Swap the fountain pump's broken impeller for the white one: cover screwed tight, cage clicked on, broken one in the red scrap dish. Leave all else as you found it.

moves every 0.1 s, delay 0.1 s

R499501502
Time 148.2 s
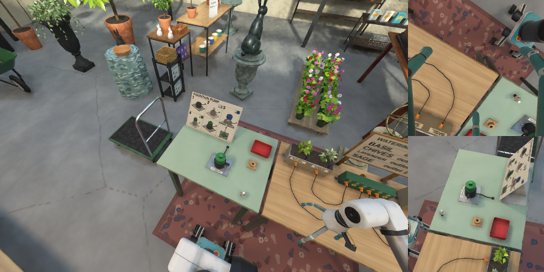C553 R620708277500600500410500543175t500404700i583548700m417548700e641655196

B505501500
B518503500
B533507500
B544509499
B548510499
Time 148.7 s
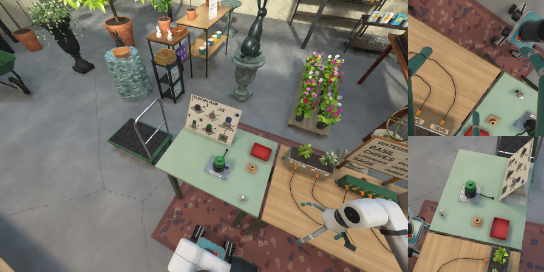C553 R620708278500600501410500543175t500404700i583548700m417548700e639655196

B544509500
B532506500
B515502500
hold
hold
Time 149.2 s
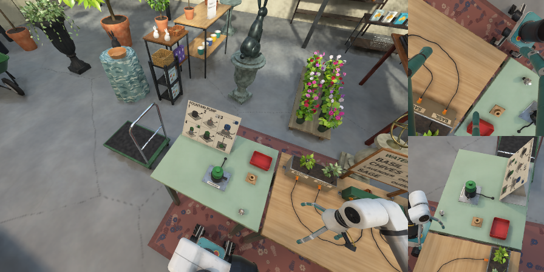C554 R621708276500600500410500543175t500404700i583548700m417548700e641654194

hold
hold
hold
hold
hold
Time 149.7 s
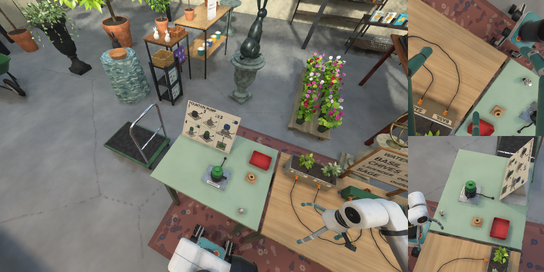C553 R620708277500600500410500543175t500404700i583548700m417548700e641655196

hold
hold
hold
R490503510t500502500i498499500m502499500
R479506519500499500500t500508500i493496500m507496500
R466509531500498500500t500512500i490494500m510494500
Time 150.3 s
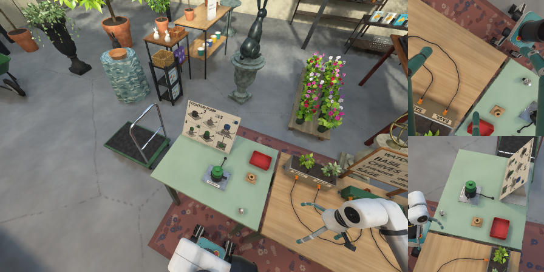C553 R620708278500600500410500543175t500404700i583548700m417548700e641655197

R458511539500497500500t500511500i490494500m510494500
R452512542500497500500t500511500i491495500m509495500
R451513543500497500500t500511500i490495500m510495500
R451513543500497500500t500511500i491495500m509495500e502505557
R452513543500497500500t500511500i491495500m509495500e498503558
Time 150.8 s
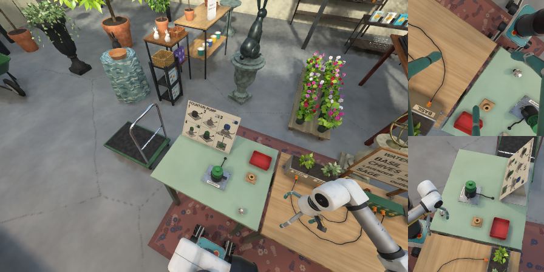C553 R602712293500600500408500540142t500423700i567539700m433539700e645658221

R452513543500497500500t500511500i491494500m509494500
R451513542500497501500t500511500i491494500m509494500
R451514542500497501500t500511500i490494500m510494500
R451513542501497501500t500510500i490495500m510495500
R451513543501497500500t500505500i493496500m507496500
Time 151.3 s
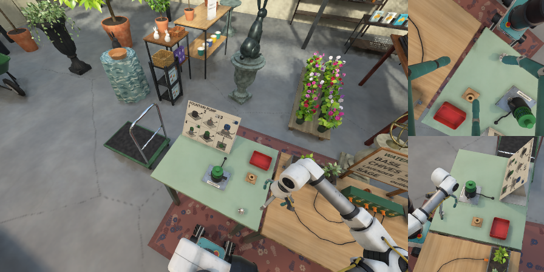C554 R581718311500600499406500535107t500441700i553530700m447530700e642660251

R452513543501497500500t500521498i474485497m526485497
R451513543500497500500t500501500i499499500m501499500e472503553
R452513543500497500500e471501549
R451513543501497500500
R451513542501497500500
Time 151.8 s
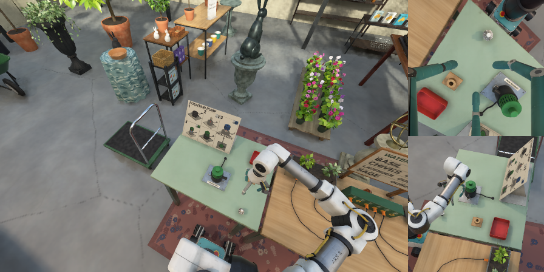C554 R560723329500600499405501531084t500450700i541524700m459524700e629663278

R451513542501497500500
R452514542501497500500
R452514542501497501500
R452513542501497501500
R456512539
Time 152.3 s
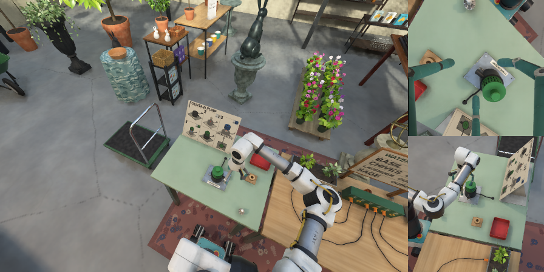C554 R539728347500600499404501526092t500447700i545526700m455526700e611665298

R460511535501498500500
R469509528501498500500
R477507521
R487504513
hold
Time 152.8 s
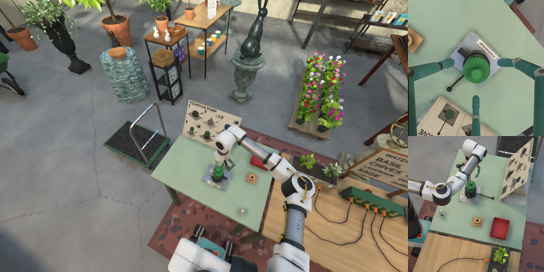C554 R523732361500600499403500523092t500447700i545526700m455526700e593666309

hold
R500502502500500500500
hold
hold
hold
R499501501
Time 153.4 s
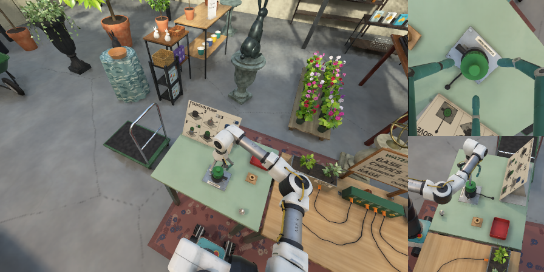C554 R522732362500600500403500523092t500447700i545526700m455526700e593666310

R500505502
R501511502
R502522503
R503533504
R504538504
R503537504
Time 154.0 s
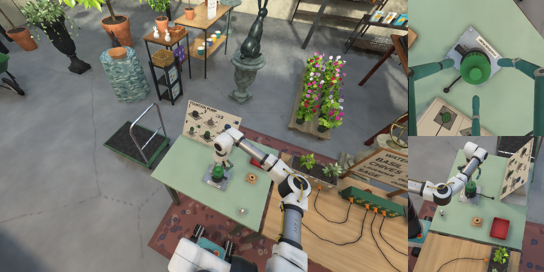C554 R523740362500600500403500523092t500447700i545526700m455526700e593669309

R501529502
R500521502
R499513501
R499508502
hold
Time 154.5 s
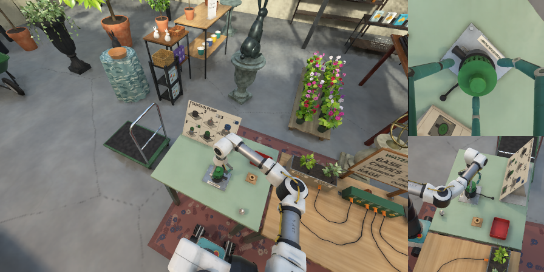C554 R524750362500600500403500523092t500447700i545526700m455526700e593675308

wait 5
R499502503
hold
hold
R499502502
hold
